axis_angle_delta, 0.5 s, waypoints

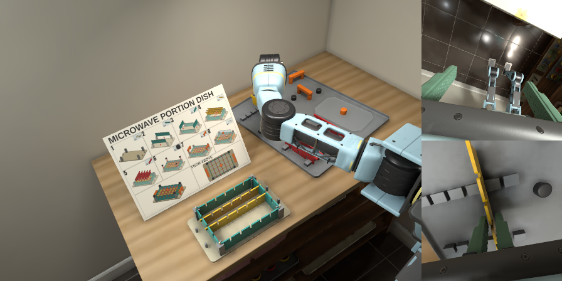R -69 -805 35, -1 0 -100, -100 5 1, 13. L 387 193 248, 0 0 -100, 0 -100 0, 110. Base. Camera 695 -97 905, -39 -60 -70, -76 64 -13

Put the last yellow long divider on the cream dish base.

right position: 0.0 0.0 0.3; rotation: 0.46 0.50 0.74 0.4; gripper: 0.1
left position: 0.0 0.0 0.0
base: 0.0 0.0 0.0
